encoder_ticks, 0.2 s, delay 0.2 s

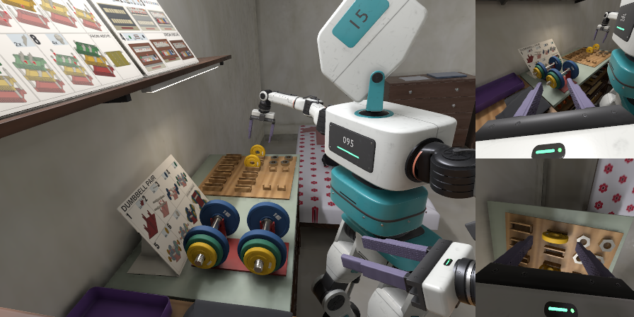R joints 102 113 -87 54 84 -87 -118, 132 -831 143, 18 -11 -98, -84 50 -22, 112. L joints 79 116 -86 123 -15 60 -88, 325 285 285, 36 -88 -30, -93 -38 0, 64. Torso joints 353. Base. Camera 638 640 695, -22 -89 -40, -96 28 -10
3204,3328,1054,2659,3008,1058,701,112,2948,3369,1073,3446,1874,2732,1046,64,353,0,0,2048

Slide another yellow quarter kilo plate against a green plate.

3249,3318,912,2631,3056,1148,690,112,2948,3369,1073,3446,1874,2732,1046,64,353,0,0,2048
